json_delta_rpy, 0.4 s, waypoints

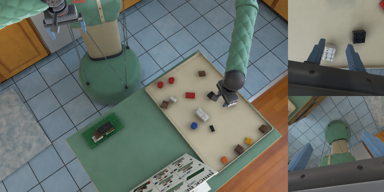R 490 -80 451, 1 0 -100, 0 -100 0, 110. L 767 533 77, 0 -1 -100, -99 -15 0, 47. Camera 1204 79 1335, -40 7 -91, 22 97 -3

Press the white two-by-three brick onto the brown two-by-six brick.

{"right": {"position": {"x": 0.0, "y": -0.6, "z": -1.1}, "rotation": {"roll": 0.0, "pitch": 0.4, "yaw": 0.0}}, "left": {"position": {"x": -0.2, "y": 66.0, "z": -19.2}, "rotation": {"roll": 0.4, "pitch": 0.2, "yaw": -1.0}}}
